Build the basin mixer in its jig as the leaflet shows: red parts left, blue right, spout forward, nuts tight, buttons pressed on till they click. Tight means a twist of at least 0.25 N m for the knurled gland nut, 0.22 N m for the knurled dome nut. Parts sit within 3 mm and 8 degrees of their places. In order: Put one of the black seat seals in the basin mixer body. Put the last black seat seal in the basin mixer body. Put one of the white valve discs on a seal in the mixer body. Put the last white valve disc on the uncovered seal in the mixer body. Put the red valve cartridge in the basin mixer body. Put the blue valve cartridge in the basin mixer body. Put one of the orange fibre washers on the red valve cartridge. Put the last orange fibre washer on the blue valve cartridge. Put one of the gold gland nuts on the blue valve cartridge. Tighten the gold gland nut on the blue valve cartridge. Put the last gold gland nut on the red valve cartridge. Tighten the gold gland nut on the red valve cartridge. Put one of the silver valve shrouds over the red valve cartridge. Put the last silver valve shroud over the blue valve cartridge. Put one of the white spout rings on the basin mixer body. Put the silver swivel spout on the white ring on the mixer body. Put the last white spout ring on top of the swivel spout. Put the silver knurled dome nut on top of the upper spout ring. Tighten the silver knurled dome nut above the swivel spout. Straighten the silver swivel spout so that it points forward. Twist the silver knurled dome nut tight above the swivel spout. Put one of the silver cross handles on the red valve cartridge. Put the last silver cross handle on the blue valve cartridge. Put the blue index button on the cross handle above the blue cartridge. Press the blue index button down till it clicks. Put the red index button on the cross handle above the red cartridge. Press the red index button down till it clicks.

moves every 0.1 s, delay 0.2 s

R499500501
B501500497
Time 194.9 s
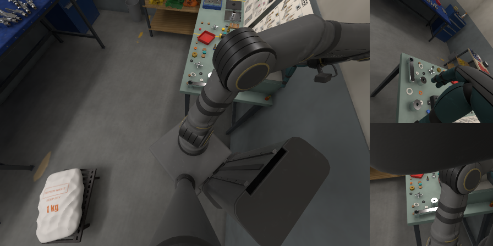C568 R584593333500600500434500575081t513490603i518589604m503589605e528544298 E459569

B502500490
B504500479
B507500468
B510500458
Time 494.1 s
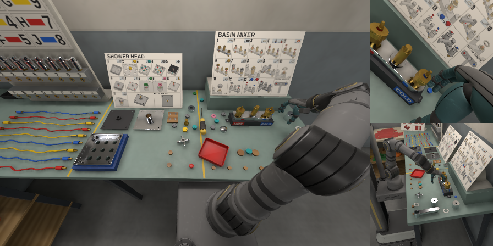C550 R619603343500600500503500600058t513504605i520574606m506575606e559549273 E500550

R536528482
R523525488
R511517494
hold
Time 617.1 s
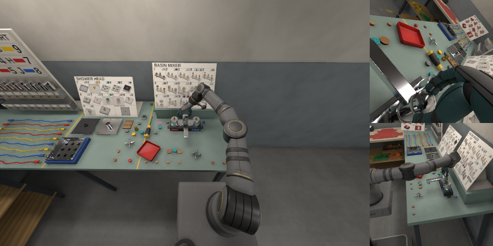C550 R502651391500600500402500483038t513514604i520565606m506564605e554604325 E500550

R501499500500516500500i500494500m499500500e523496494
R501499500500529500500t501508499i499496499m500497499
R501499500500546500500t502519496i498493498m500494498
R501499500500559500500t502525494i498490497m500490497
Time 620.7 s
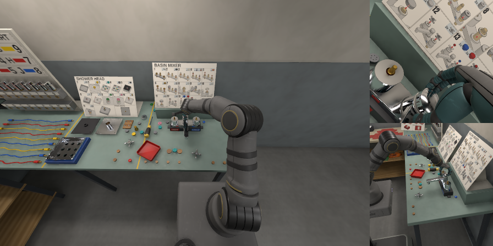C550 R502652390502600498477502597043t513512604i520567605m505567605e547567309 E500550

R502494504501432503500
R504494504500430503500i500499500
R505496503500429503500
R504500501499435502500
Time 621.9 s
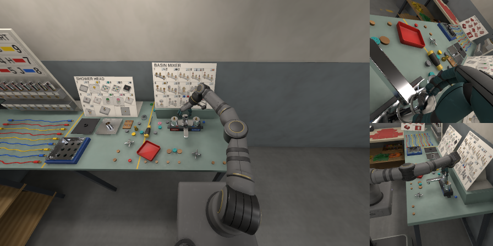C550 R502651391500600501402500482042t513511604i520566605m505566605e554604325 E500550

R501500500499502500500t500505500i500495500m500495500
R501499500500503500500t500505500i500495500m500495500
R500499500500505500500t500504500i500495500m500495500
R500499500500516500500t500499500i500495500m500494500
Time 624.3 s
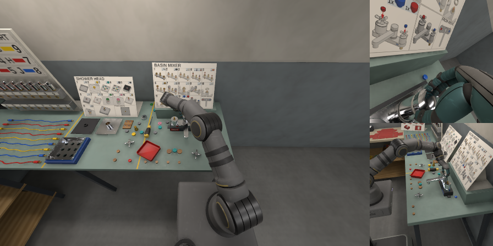C550 R502652391500600500594500534030t513517604i520560605m505560605e520583316 E500550

Rt502520495i499490498m500489497
R500499499500496500500t501508499i500496499m500495499
R500499499500484500500t500499500i500501500m500500499
R500499499500470500500t500499500m500501500
R500499500499453501500t499498500i499501500m500502500e528462484
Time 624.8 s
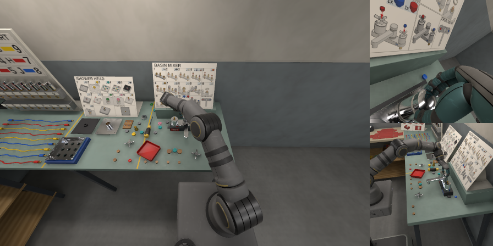C550 R502652391500600500591499542033t513516604i520561605m505561606e520582315 E500550

R500499499499440500500t499498500i500502500m500502500
R501499499500432501500t499496500i500504500m500504500
R500500498500430501500t500496500i500505500m500505500
R501500498500430501500t500498500i500503500m500503500
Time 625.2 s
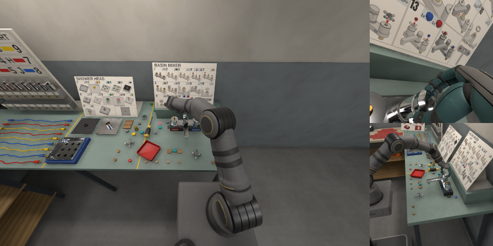C550 R502651391500600500554500584038t513514604i520564605m505564606e530569310 E500550

R501501499499431500500e557498500
R501500500500432500500
R501499501500433501500
R501496503501433502500
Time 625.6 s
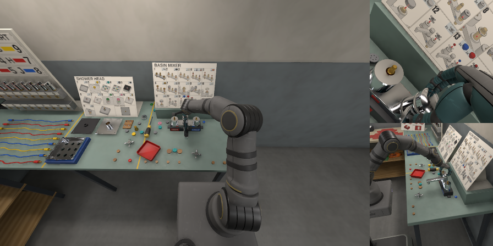C550 R502653390502600498477502597043t513512604i520567605m505567606e547567309 E500550

R502494504501432503500
R503494504501430503500
R504496503500429503500
R503500500499435503500
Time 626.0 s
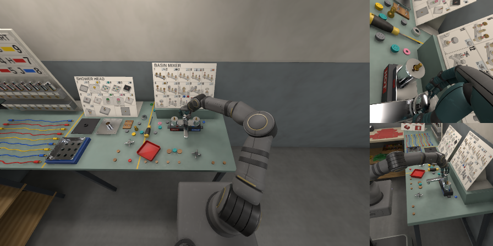C550 R501651391503600501411502545043t513512604i520567605m505567606e567588316 E500550

R502501499498444502500
R501502498498461501500
R500501498499478501500
hold
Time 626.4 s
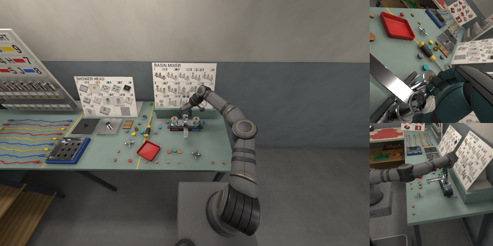C550 R502651391500600501401501490043t513512604i520567605m505567606e557603324 E500550

hold
hold
hold
R501500500499501500500t500505500i500496500m500495500
R501500500499502500500t500506500i500495500m500494500
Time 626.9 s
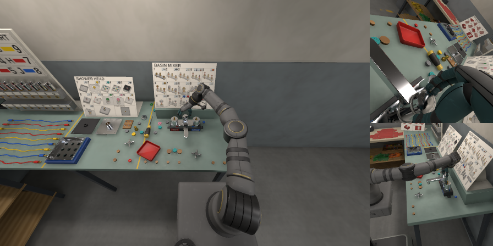C550 R502651391500600500402500482043t513512604i520567605m505567606e554604325 E500550

R501500500500503500500i500495500m500494500
R500499500500505500500t500505500i500494500m500494500
R500499499500516500500t500499500i500494500m500499499e525496493
R500499500500530500500t500505499i500498499m500497498
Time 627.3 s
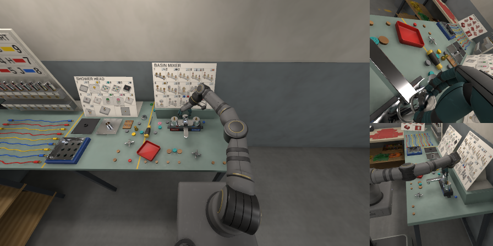C550 R502652391500600500401500485033t513516605i520561606m505561606e555604325 E500550

R501499500500547500500t502515497i499495498m500494497
R501499499500559500500t503524494i499491498m500490497
R501499498500566500500t503524493i498490497m500490497
R500500497500569501500t503524493i498488497m500490497
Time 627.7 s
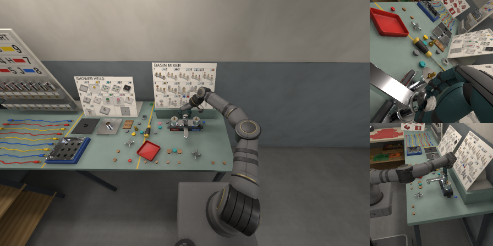C550 R502652391501600500404501529030t512517604i520560605m505559605e567597320 E500550

R499501497500568501500e453420474
R500501497501567501500m500489497
R500500498501567501500t507523494
R501498499501569500500e425473484
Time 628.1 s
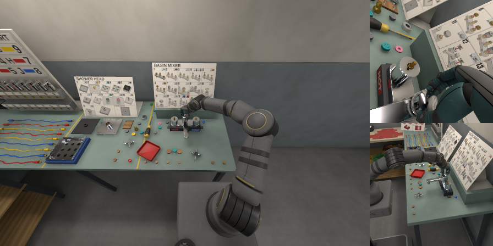C550 R502652391501600499453502588029t509518604i520560605m505560605e557572311 E500550

R500498500501571500500
R500498501501572499500
R499499500501572499500
R499499500501571498500
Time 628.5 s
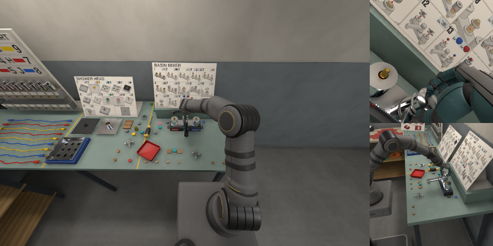C550 R502651391499600499530502596029t513518604i520561605m505560605e535566308 E500550

R498499500500564498500
R498499499500554498500
R499499499500537499500
R499499499
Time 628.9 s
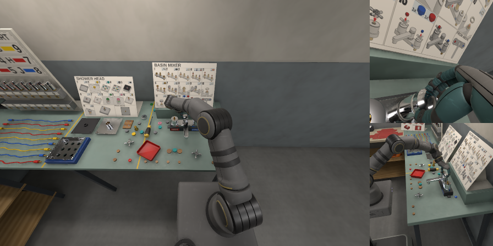C550 R503651391499600500587501550029t512517605i520560605m505559605e522578314 E500550

hold
hold
hold
R499499500500499500500t503520495i499490498m500491497
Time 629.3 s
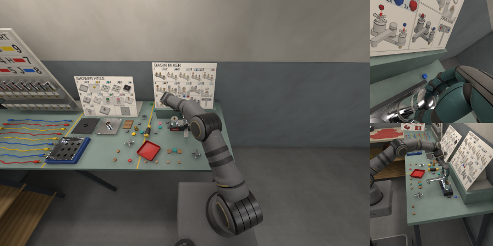C550 R502651391500600500594500534029t513518605i520560605m505559605e520583316 E500550

R499499500500496500500t501509498i500496499m500496499
R499499500500485500500t500499500i500501500m500501500
R500499500500471500500e517474491
R500499501500453500500t500498500i500501500m500501500
R500499500500440500500t500498500i500502500m500502500
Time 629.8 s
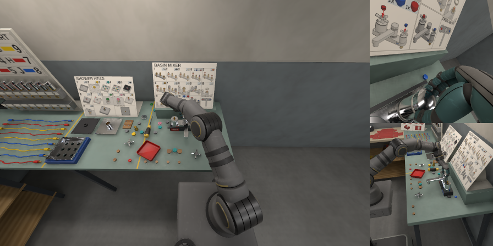C550 R502651391500600500591500542032t513516605i520562605m505561606e522579314 E500550

R500499499499432500500t500496500i500504500m500504500
R500499498499430500500t500495500i500504500m500505500
R501499498499430500500t500497500
R500500499500430501500t500499500e558497500
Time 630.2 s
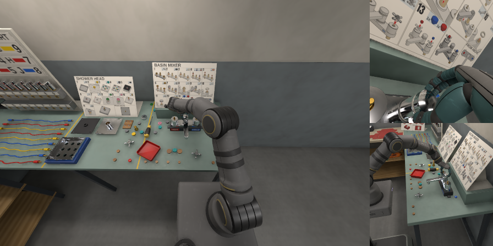C550 R502652391500600499536501593041t513512605i520565605m505565606e533567308 E500550

R501500500500432501500t500501500
R501499501501434501500
R501496503501434502500
R502494504501432503500
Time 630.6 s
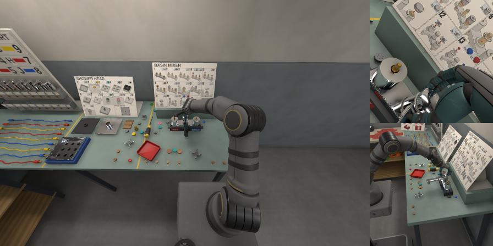C550 R502653390502600498459503591043t513511605i520566605m505567606e553570310 E500550

R504494504500430503500
R504496503500429503500
R503500500499434503500
R501502499499443502500
